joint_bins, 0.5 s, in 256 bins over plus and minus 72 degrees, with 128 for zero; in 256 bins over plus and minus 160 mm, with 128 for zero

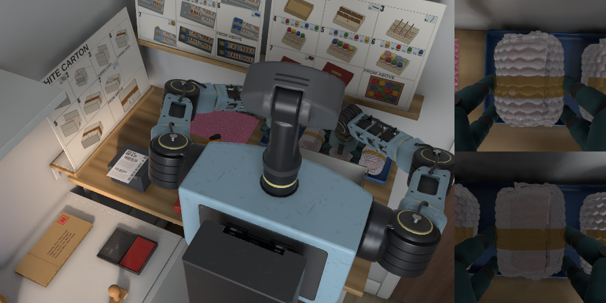R joints 75 12 -97 65 63 -63 149, 601 -41 905, 34 2 -94, 4 -100 0, 61, tips 19 -38 131, 19 39 131, -19 40 131, -19 -40 131. L joints 75 31 -97 77 63 -61 147, 601 161 905, 34 1 -94, 3 -100 0, 61, tips 19 37 131, 19 -40 131, -19 -41 131, -19 39 131. Torso joints 789. Base. Camera -452 -136 1993, 61 29 -74, 42 -91 -1

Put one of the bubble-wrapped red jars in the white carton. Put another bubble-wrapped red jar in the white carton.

131 130 126 134 129 127 132 105 128 127 128 128 128 127 128 128 128 128 128 128 129 130 128 133 128 126 130 105 128 128 128 128 128 128 128 128 128 128 128 128 128 128 128 128
